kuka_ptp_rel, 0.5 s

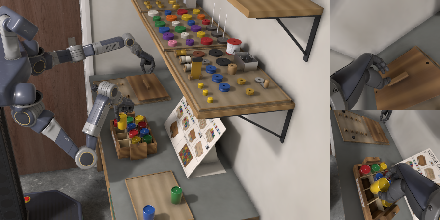R joints 22 53 -40 105 48 -101 1, 482 -72 984, 0 -1 -100, 72 70 0, 25, tips 15 19 124, 15 72 126, 6 45 63, -10 42 56, -22 42 51. L joints 39 81 -61 38 61 -62 -1, 710 421 949, 0 0 -100, -100 -9 0, 16, tips 15 -32 124, 23 -63 125, 6 -62 125, -10 -40 66, -21 -39 60. Torso joints 535. Base. Camera 269 -1533 2026, 23 80 -56, 97 -24 5

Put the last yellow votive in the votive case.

R: PTP_REL {A1 -2.50, A2 -4.23, A3 -3.59, A4 0.04, A5 -4.02, A6 4.30, A7 -0.23}
R: GRIP(10.0)
L: GRIP(15.7)
